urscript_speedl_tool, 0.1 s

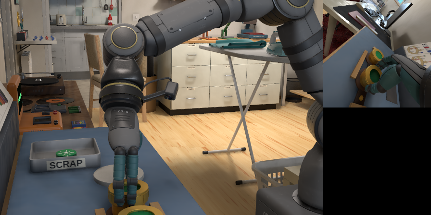R -46 243 533, 0 100 0, 1 0 -100, 51, tips 12 6 104, 19 69 105, 4 69 105. Camera 306, 0 23 97, 100 -1 0

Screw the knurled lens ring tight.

speedl(in_tool([0.000, 0.000, 0.000, -0.02, 0.01, 1.88]), a=5)
rq_move(143)
set_thumb([0.004, 0.070, -0.025])
set_index([-0.006, -0.040, -0.010])
set_middle([-0.003, -0.018, -0.004])
